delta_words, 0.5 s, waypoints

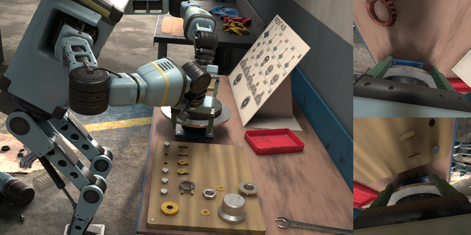R 92 598 1141, 6 93 35, -99 1 15, 101. L 127 599 1381, -5 93 -36, 99 0 -14, 101. Base. Camera 654, 3 45 89, 100 -7 0

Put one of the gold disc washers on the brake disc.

R left 5 up 43 near 18 tipaway 1 ccw 1 close 1 L left 3 up 47 away 22 tipnear 1 cw 2 close 1 B500500500
